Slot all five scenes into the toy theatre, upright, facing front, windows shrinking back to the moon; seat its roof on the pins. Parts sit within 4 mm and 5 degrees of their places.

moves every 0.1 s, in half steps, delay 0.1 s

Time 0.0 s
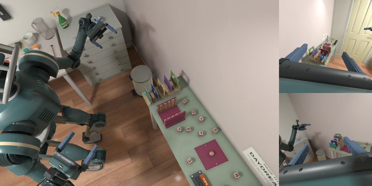C558 R425655296546508588589497454110e378722253 L434661436572507431431516430110e350714452

hold
B504499503
B514497511
B528494522
B541491533
B551490540
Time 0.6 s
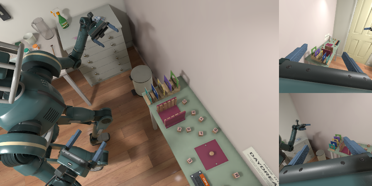C558 R439655300541508591591497459110e394722255 L439661441576507435435517426110e354714451

B557489544
B558489545
B555489544
B549490539
B541492533
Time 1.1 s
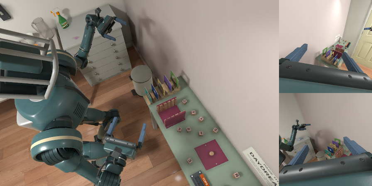C558 R475655315525508597597497475110e439722263 L452661454586507449448516416110e367714450

B529494524
B515497512
hold
hold
hold
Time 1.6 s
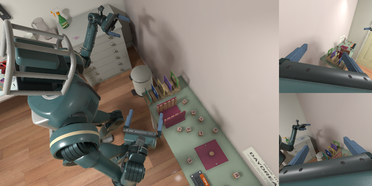C558 R484655320521508598598497480110e450722266 L455661458588507453452517414110e370714450

hold
hold
hold
L507508488503502504460
L514516473507506508460
L527528453512510515460
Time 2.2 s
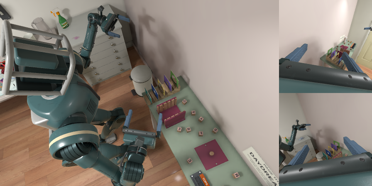C558 R484655320521508598598497479110e450722266 L456662456587510452451517415105e370713451

L536538436517512523460
L540544428521514525460
L539546426521516525460
L540546424521516525460e526466532
L540546424520516526464e540464532
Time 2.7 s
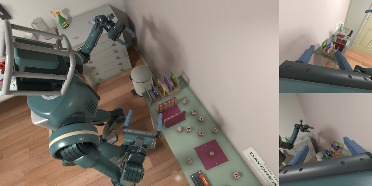C558 R484655320521508598598497479110e450722266 L466673438575536445436519425060e373705458

L541546427520516526500e552464530
L541546427521516525500e567468522
L539546426521516525500e580476511
L538544428520514526500e592484497
L540542428520514526500e601490484
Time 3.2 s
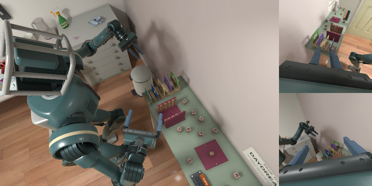C558 R484655320521508598598497479110e450722266 L477686417555563445422515440028e393698463

L540544428521516525500
L537542429519516524500
L536540431518516525500
L524532450520516526500
L514524469520514522500
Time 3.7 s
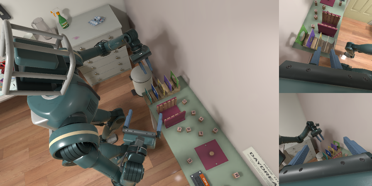C558 R484655320521508598598497479110e450722266 L487698398528583453411504454028e419694453

L515528472511508513500
L520540467
L517550473
L508552484
L504538493
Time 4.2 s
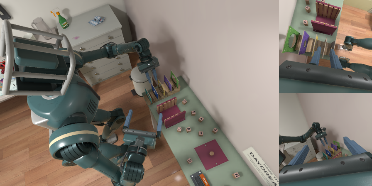C558 R484655320521508598598497479110e450722266 L491708391519589458409500459028e424696448

L501518498
hold
L500502500
hold
hold
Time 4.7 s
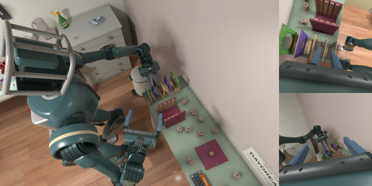C558 R484655320521508598598497479110e450722266 L491712390519589458409500459028e423697448

L500510500
L499520497
L497530496502500501500
L497536496501502503490
L499536497e491518491
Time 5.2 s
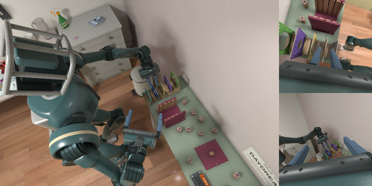C558 R484655320521508598598497479110e450722266 L491718389518589458408499460025e421699447

L501532498500500500500
L499528497
L500522500
L499512502
hold
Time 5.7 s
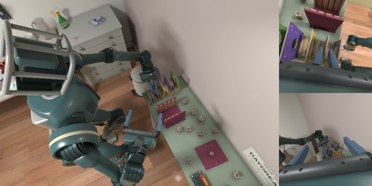C558 R484655320521508598598497479110e450722266 L491725389518589458408499460018e419702446

hold
L501500498500500500482
hold
hold
hold
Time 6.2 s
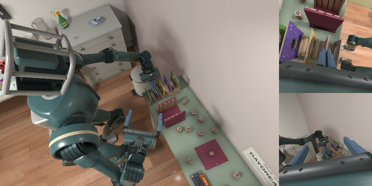C558 R485655320521508598598497479110e450722266 L491725389518589458409499460002e419702446

hold
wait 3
L500482500
L500464500
L498442499
L500424500
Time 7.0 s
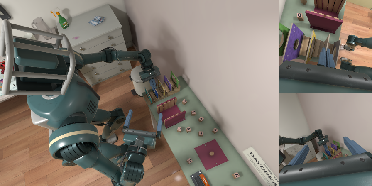C558 R484655320521508598598497479110e450722266 L491720389518589458408499460002e422699447

L504414497
L509416491
L529432475502500501500
L549452458504500502500
L564474443505500503500e566448453
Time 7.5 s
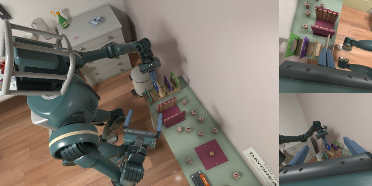C558 R484655320521508598598497479110e450722266 L495699385517590459408499460002e434688442

L573490435505500503500
L579498433506500501500
L579500433506500501500
L572502436508500502500
L568508441508500502500
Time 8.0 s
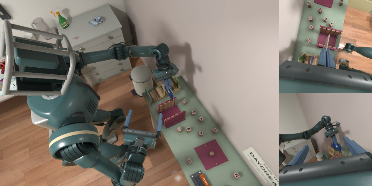C558 R484655320521508598598497479110e450722266 L516697368514592464408499460002e451674422

L549524458
L530536477
L514532491
L504518497
L501508498
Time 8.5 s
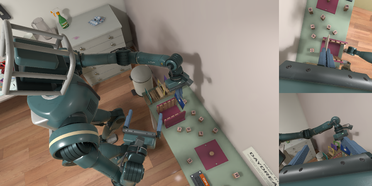C558 R485655320521508598598497479110e450722266 L525703360513593467408499460002e454672412

hold
hold
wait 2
L499506502
L500510504
L501514503501498498500
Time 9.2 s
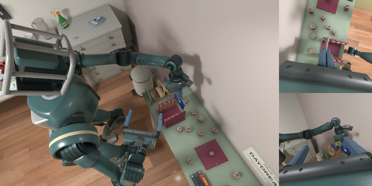C558 R484655320521508598598497479110e450722266 L525705360514593467408499460002e453673413

L500514500
L502512496500500500500
L503510495
L501514498495500497500
L498516504491500495500
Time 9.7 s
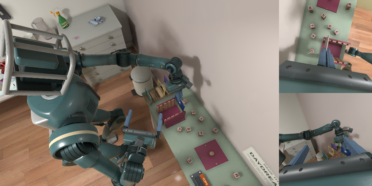C558 R484655320521508598598497479110e450722266 L525708359515593467409500460002e453676413

L497510505492500498500
hold
hold
hold
L498518504495500497500
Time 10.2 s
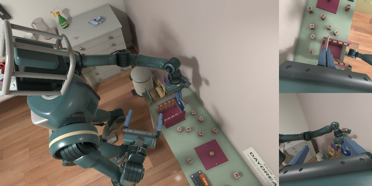C558 R484655320521508598598497479110e450722266 L525710360516591463409499459002e452678415

L498540508491500495500
L498550508493500496500
L498550504
L499546502
L500540500e494520490
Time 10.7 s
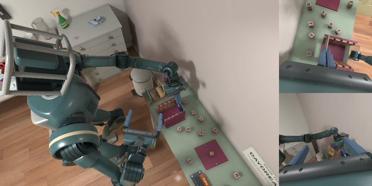C558 R485655320521508598598497479110e450722266 L524722361519589458409500460002e448686418

L499532502
L499526502
L501520503
L499514502
L499506502
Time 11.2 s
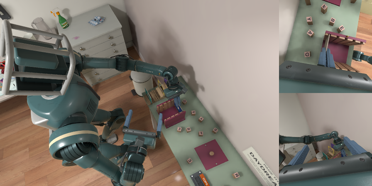C558 R484655320521508598598497479110e450722266 L524728361519589458408500460002e447689416

hold
hold
L499504502500500500514
hold
hold
hold
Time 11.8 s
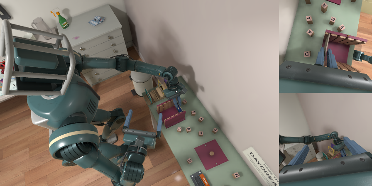C558 R484655320521508598598497479110e450722266 L524729361519589458408500460016e447689417

hold
hold
L500484500
L501464503
L497444510
L491432525500500500513
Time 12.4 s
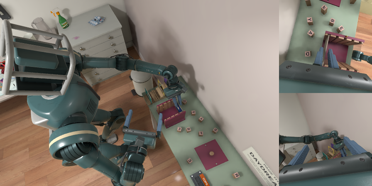C558 R484655320521508598598497479110e450722266 L524724361519589458409500460016e448686418

L484440552
L476456575499500502500
L470470586
L469474592e467506562
L468476594
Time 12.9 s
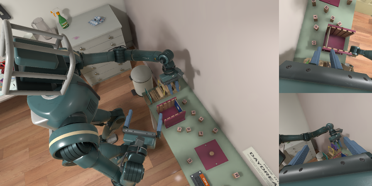C558 R484655320521508598598497479110e450722266 L518710379518589458409500459029e442685434

L471480589498500499500
L476494571
L485514546
L492518523
L499512506
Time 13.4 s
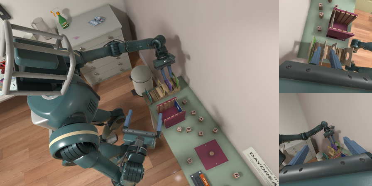C558 R484655320521508598598497479110e450722266 L512709398519588457409500459029e434686444

L500506500
hold
hold
hold
L501510498
L501520498502500501490
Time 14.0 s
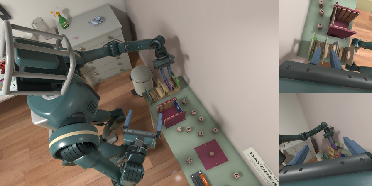C558 R484655320521508598598497479110e450722266 L512710399519588457409500459029e434686444

L501528498
L500528500
L500526500
L500520500
L500512500
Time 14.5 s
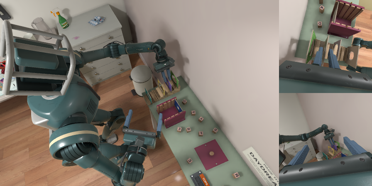C558 R484655320521508598598497479110e450722266 L512717398518589458409500459019e433689444

hold
hold
L500500500500500500482
hold
hold
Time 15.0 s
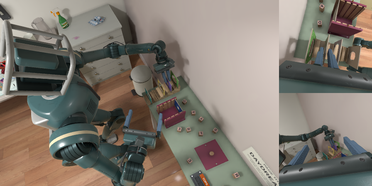C558 R484655320521508598598497479110e450722266 L512718398518589458409500459005e433689444

hold
hold
hold
L500482500
L501464498
L502444488
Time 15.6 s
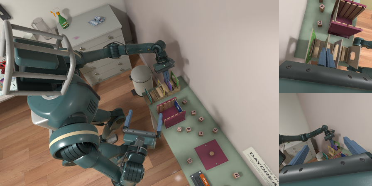C558 R485655320521508598598497479110e450722266 L512716398518589458409500460002e434688444

L504434471
L509446444504500502500
L513468421505500503500
L516484406507500504500e544484438
L517490403507500504500e544484430
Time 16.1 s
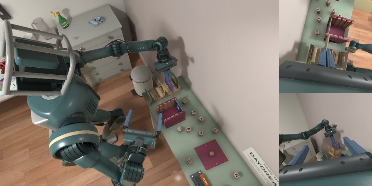C558 R485655320521508598598497479110e450722266 L514703384517590461409499459002e443681434

L518492398507500504500e541480427
L517494403506500501500
L514500419504500500500
L510506442504500502500
L504510471502500501500
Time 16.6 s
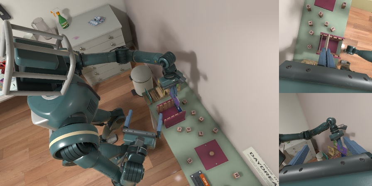C558 R484655320521508598598497479110e450722266 L519702359514593466409499460002e452676417

L501510489
L500506500
hold
hold
L501506503
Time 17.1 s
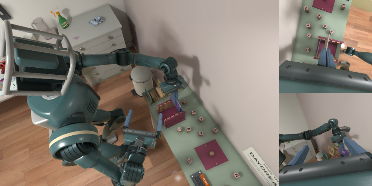C558 R484655320521508598598497479110e450722266 L519704357514593467409500460002e452676416

L501512503
L502514501
L501514498
L500512496
L500512496
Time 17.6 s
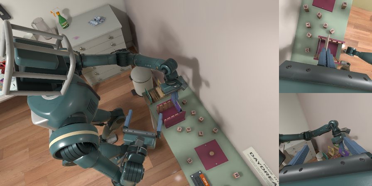C558 R484655320521508598598497479110e450722266 L519707357514593467409500460002e452678416

L500514500495500497500
L498516504491500495500
L500508504493500496500
L499502502
hold
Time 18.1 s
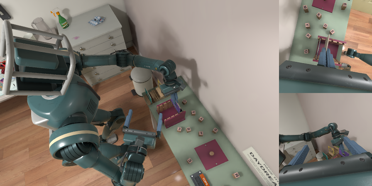C558 R484655320521508598598497479110e450722266 L519710357516591462408500460002e450681418

L500500500
L500504500
L498520504495500497500
L498538508491500495500
L499550506492500498500
L499550502
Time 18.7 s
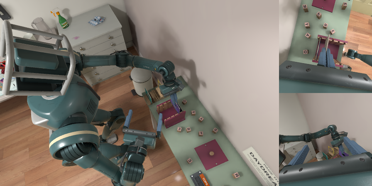C558 R484655320521508598598497479110e450722266 L519716358518589458408500460002e447686420

L499546502
L499538502
L500532500
L502526501
L499518502
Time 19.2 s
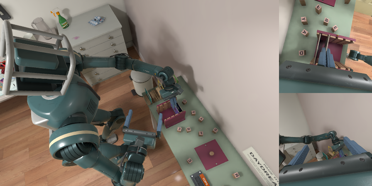C558 R484655320521508598598497479110e450722266 L519727358518589458408499460002e445691420

L499512502501500498513
hold
L500502500
hold
hold
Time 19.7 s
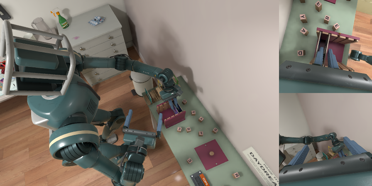C558 R484655320521508598598497479110e450722266 L519729358519589458408500460015e445691420

hold
hold
hold
hold
hold
hold
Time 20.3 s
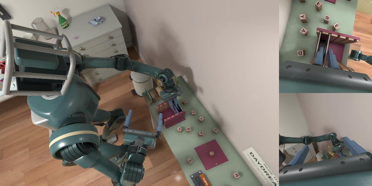C558 R484655320521508598598497479110e450722266 L519729358519589458408500460015e445691420

L498482499e502498496
L497464501
L486446509
L471440521500500500513
L446458537
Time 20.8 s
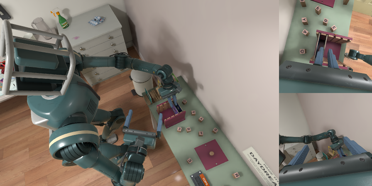C558 R485655320521508598598497479110e450722266 L515718360519589458408500460019e444689424

L425486553501500503500
L415502559
L412504560e436530570
L411506561
L414508561501500503500
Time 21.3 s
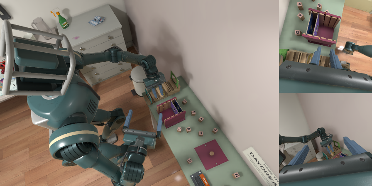C558 R484655320521508598598497479110e450722266 L493717376519589459409500459028e429696443

L428512550
L445516536
L469516520
L490514506
L500508500
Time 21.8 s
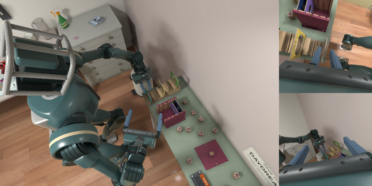C558 R484655320521508598598497479110e450722266 L481720384518589459409499459028e417698452

hold
hold
L500510500
L502520501502500501490
L501526503
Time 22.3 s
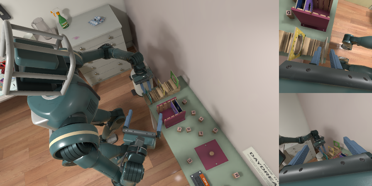C558 R484655320521508598598497479110e450722266 L481723384517590459409499460028e416698452

L500528500
L500526500
L500522500
hold
hold
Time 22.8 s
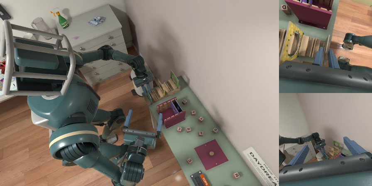C558 R484655320521508598598497479110e450722266 L481728384517590459409499460018e415700452

hold
L500500500500500500482
hold
hold
hold
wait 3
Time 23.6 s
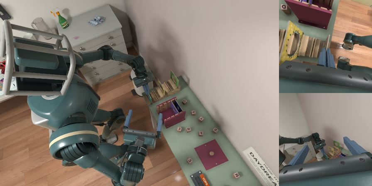C558 R484655320521508598598497479110e450722266 L481728384517590459409499460002e415700452

hold
L500482500
L500462500
L500436500
L501418498
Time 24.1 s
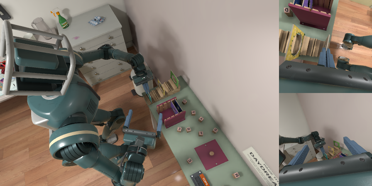C558 R484655320521508598598497479110e450722266 L481721385517590459409499459001e417697452

L509414491
L520420479
L541442461504500502500
L561466444505500503500e578470437
L574482433508500502500e579472424
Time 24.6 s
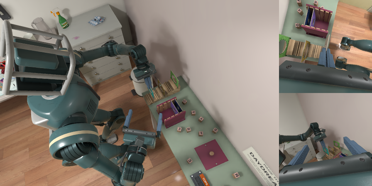C558 R484655320521508598598497479110e450722266 L490702376516591461409499460001e433688444

L579492428508500502500e573468418
L580496427506500501500e566462415
L576498429506500501500e555462414
L565502442506500501500
L551508455
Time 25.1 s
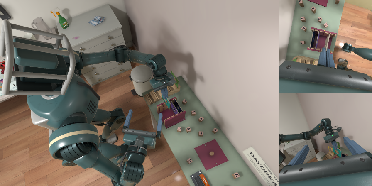C558 R485655320521508598598497479110e450722266 L509701358513594468408499460001e450678421

L528512477
L510512494
L502508501
hold
L500502500
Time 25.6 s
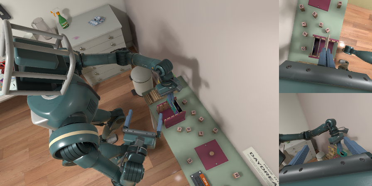C558 R484655320521508598598497479110e450722266 L513703354514594468408500460001e451677417

hold
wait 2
L500506500502500501500
L499512502
L500514500
L500514500
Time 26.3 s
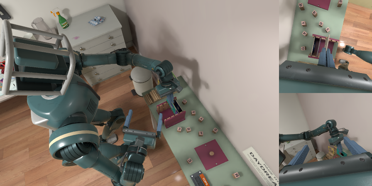C558 R484655320521508598598497479110e450722266 L513706354513594469408500460001e451678417

L502512496
L502510496498500499500
L500512500495500497500
L498514504491498495500
L498510504
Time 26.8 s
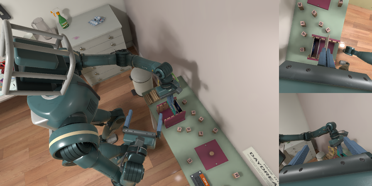C558 R484655320521508598598497479110e450722266 L513709354515593466409500459001e449681419

hold
L500500500
hold
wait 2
L498520504495500497500
L498540508489500494500
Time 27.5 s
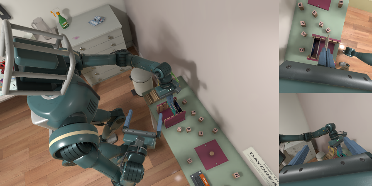C558 R484655320521508598598497479110e450722266 L513711355517592463409500459001e448683420

L498550508
L498550504
L499548502
L499540502
L499532502
